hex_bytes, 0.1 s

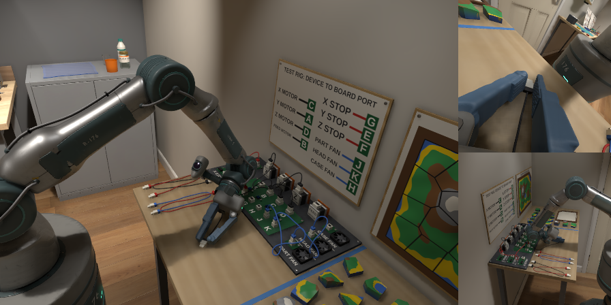R -45 607 604, -43 44 -79, -90 -15 41, 15. Base. Camera 628, 2 49 87, 100 -5 0

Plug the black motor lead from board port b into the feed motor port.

81E7FE7F180D7EE812FFF800800800
